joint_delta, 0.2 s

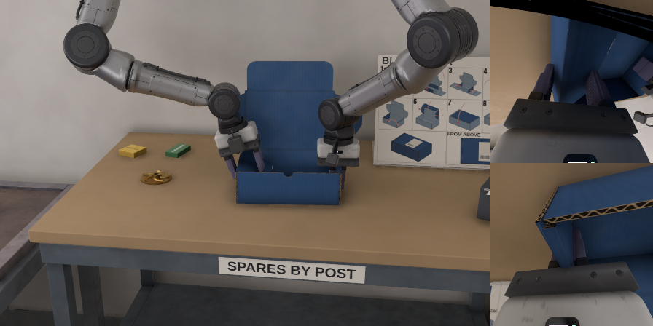R joints -21 47 -56 107 5 -57 43, 69 -259 29, 0 0 -100, -38 93 0, 9. L joints -33 9 -60 97 -24 -57 86, -11 -62 62, 11 -27 -96, 35 -89 29, 54. Torso joints 611. Base. Camera -1282 -699 622, 83 42 -36, 45 -89 -1

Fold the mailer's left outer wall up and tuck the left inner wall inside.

R502495499491500504498496 L516429518429473360487494 T498
